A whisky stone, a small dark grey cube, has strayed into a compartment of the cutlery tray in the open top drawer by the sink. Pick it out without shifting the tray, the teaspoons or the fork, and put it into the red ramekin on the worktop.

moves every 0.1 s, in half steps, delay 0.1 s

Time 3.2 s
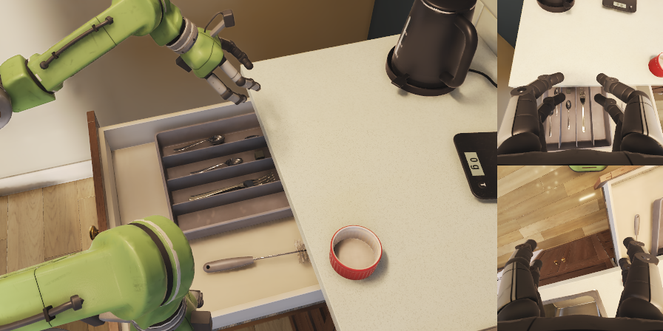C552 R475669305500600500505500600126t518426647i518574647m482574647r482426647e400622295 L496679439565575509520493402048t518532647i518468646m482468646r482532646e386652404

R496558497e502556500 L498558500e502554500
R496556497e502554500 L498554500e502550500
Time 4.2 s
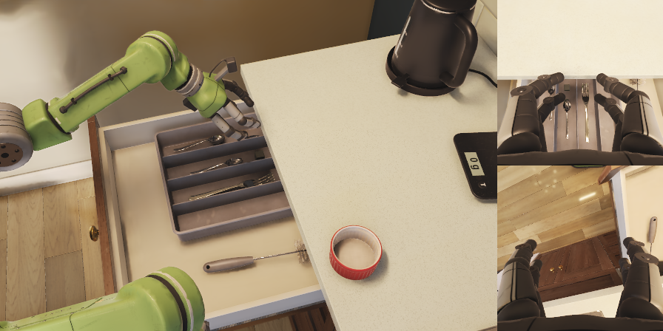C552 R475695305500600500505500600126t518426647i518574647m482574647r482426647e400645295 L496704439565575509520493402048t518532647i518468646m482468646r482532646e386675404

R498544498e504544501 L496542499e504544501
R498542500e504544501 L498542498e504544501
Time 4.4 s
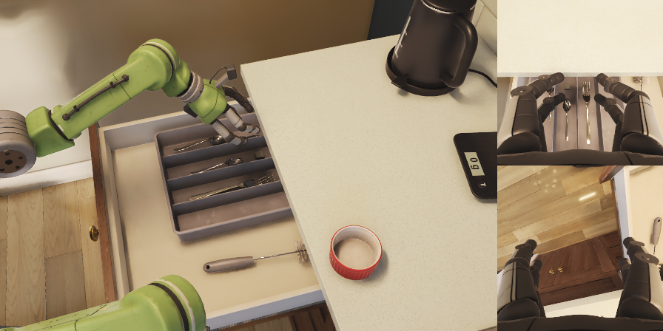C552 R475700305500600500505500600126t518426647i518574647m482574647r482426647e400652295 L496709439565575509520493402048t518532647i518468646m482468646r482532646e386682404

R498544500e504546501 L498544498e504544501
R496544499e502546500 L498544498e504544501
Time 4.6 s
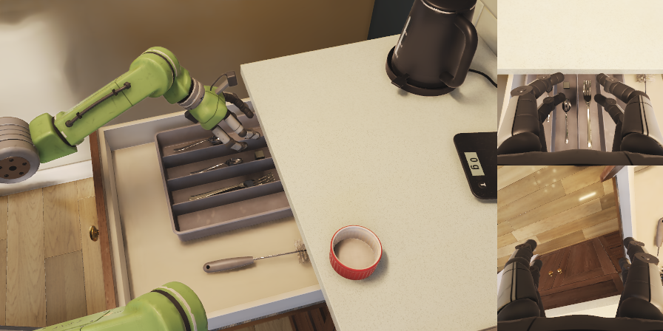C552 R475705305500600500505500600126t518426647i518574647m482574647r482426647e400657295 L496714439565575509520493402048t518532647i518468646m482468646r482532646e386687404

R496542497e502544500 L498542498e504544501
R496540497e502542500 L498540498e504544501
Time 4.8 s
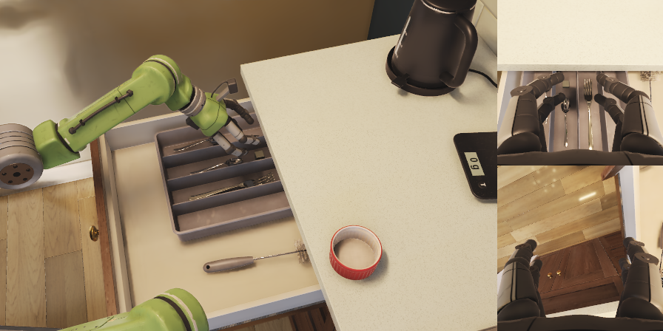C552 R475709305500600500505500600126t518426647i518574647m482574647r482426647e400659295 L496718439565575509520493402048t518532647i518468646m482468646r482532646e386689404

R498542498e504544501 L496540497e504544501
R498540498e504542501 L496538497e504542501
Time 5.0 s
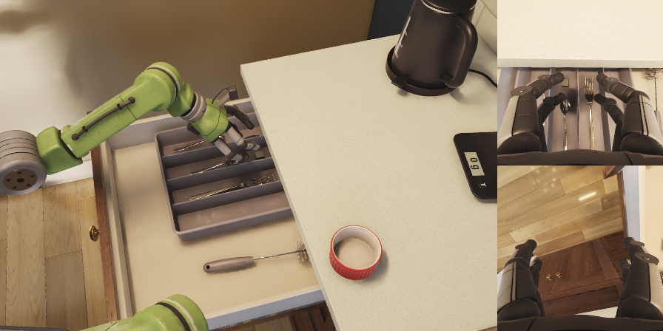C552 R475714305500600500505500600126t518426647i518574647m482574647r482426647e400666295 L496723439565575509520493402048t518532647i518468646m482468646r482532646e386696404

R498534498e504536501 L498532500e504538501
R498522498e504526501 L498522500e506530501
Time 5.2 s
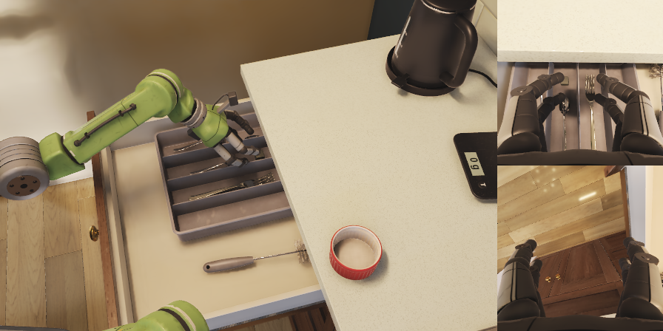C552 R475718305500600500505500600126t518426647i518574647m482574647r482426647e400670295 L496727439565575509520494402048t518532647i518468646m482468646r482532646e386700404

L498510500
R496502497
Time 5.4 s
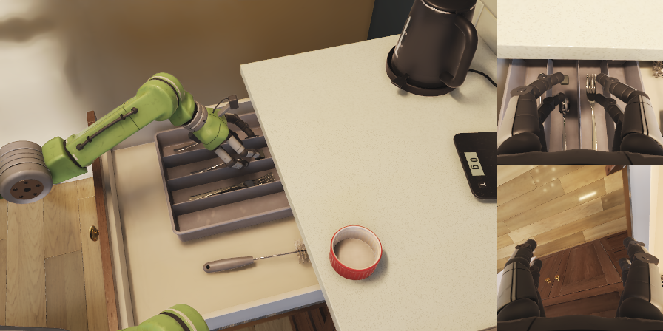C552 R475719305500600500505500600126t518426647i518574647m482574647r482426647e400671295 L496728439565575509520494402048t518532647i518468646m482468646r482532646e386701404

hold
hold
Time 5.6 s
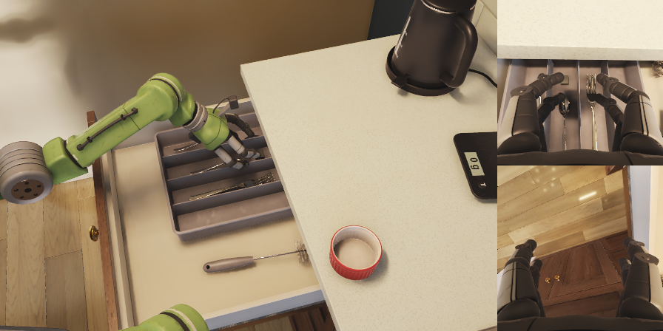C552 R475719305500600500505500600126t518426647i518574647m482574647r482426647e400672295 L496728440565575509520493402048t518532647i518468646m482468646r482532646e386702404

hold
L500500498
R498500500 L506506501
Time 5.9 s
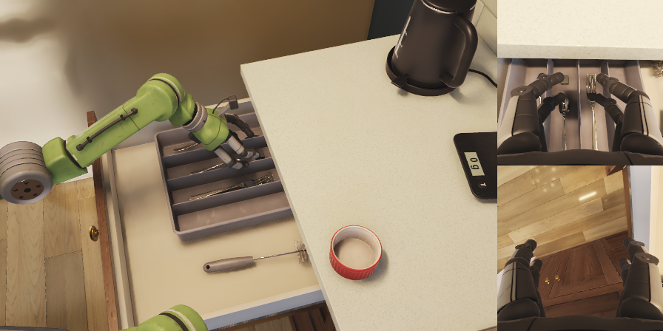C552 R475719305500600500505500600126t518426647i518574647m482574647r482426647e400672295 L496728439565575509520493402048t518532647i518468646m482468646r482532646e386702404

L514512504500500502500
L527522508498500502500
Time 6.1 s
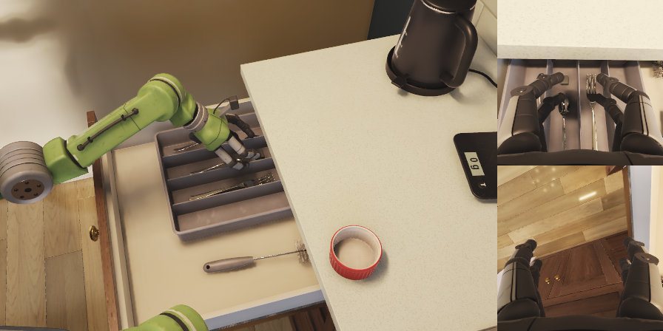C552 R475719305500600500505500600126t518426647i518574647m482574647r482426647e400672295 L497730440565575509521493402048t518532647i518468646m482468646r482532646e388701405

L537528511498502502500
L537532513498502502500
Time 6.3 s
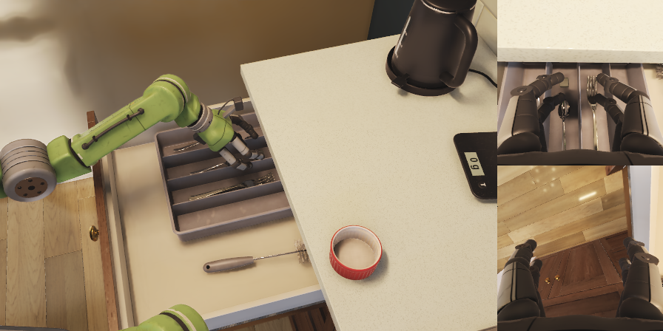C552 R475719305500600500505500600126t518426647i518574647m482574647r482426647e400672295 L499731440565576508520493402048t518532647i518468646m482468646r482532646e389701405

L533530512
L523522509
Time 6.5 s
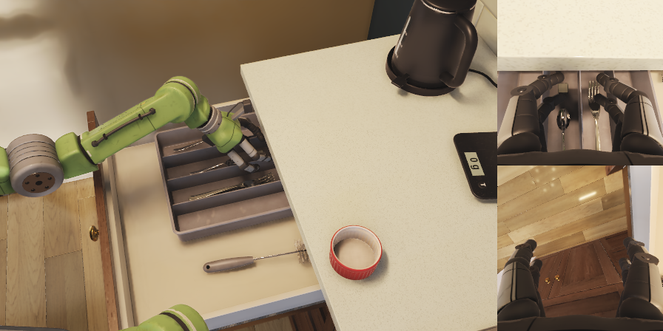C552 R475719305500600500505500600126t518426647i518574647m482574647r482426647e400672295 L503735442564577507520492402048t518532647i518468646m482468646r482532646e393699407

L514516504500500500500
L506512501
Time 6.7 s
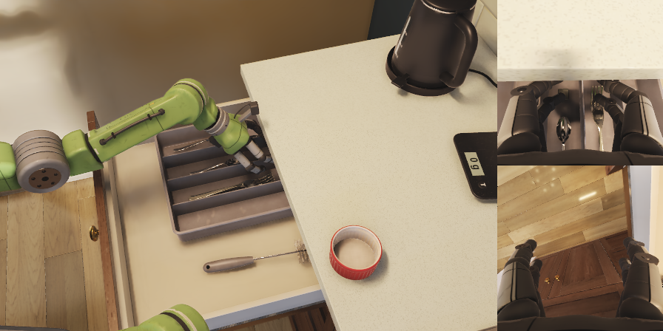C552 R475719305500600500505500600126t518426647i518574647m482574647r482426647e400672295 L507738443564577506520492402048t518532647i518468646m482468646r482532646e396698408

L504510501
L502508500
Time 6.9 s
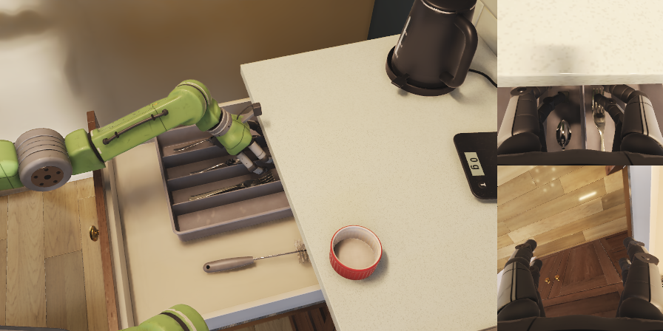C552 R475719305500600500505500600126t518426647i518574647m482574647r482426647e400672295 L507739443564577506519492402048t518532647i518468646m482468646r482532646e397697409

Lm500500501
Lm500499501
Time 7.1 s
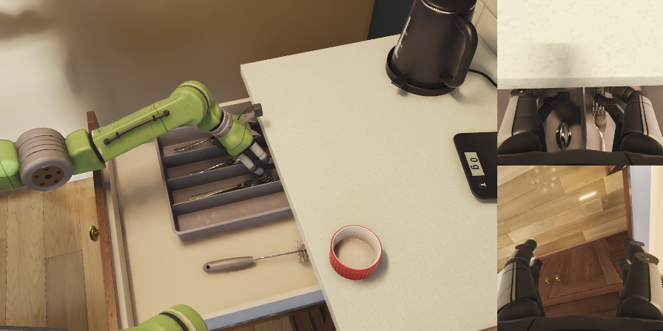C552 R475719305500600500505500600126t518426647i518574647m482574647r482426647e400672295 L508740444564577507520492402048t518532647i518468646m482469646r482532646e397697409

hold
L496504497m500498501
L493504491
